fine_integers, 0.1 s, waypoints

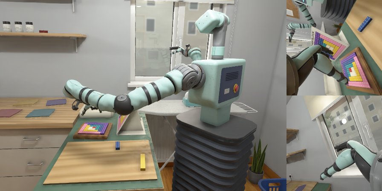R 515 -226 499, 74 64 -19, 66 -65 38, 81, tips 13 -10 103, 18 89 104, 3 90 105. L 430 510 174, 47 -13 -88, 27 96 0, 60, tips 12 10 103, 13 -89 104, 5 -36 62. Base. Camera -496 944 551, 72 -64 -27, -66 -75 2
51488,-22640,49918,-19423,-12067,-18545,8060,1260,-1033,10330,1784,8897,10428,338,8962,10529,42996,51002,17443,3551,26159,-889,6033,1247,1036,10328,1317,-8901,10362,485,-3613,6193,0,0,0

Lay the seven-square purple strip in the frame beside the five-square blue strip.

done
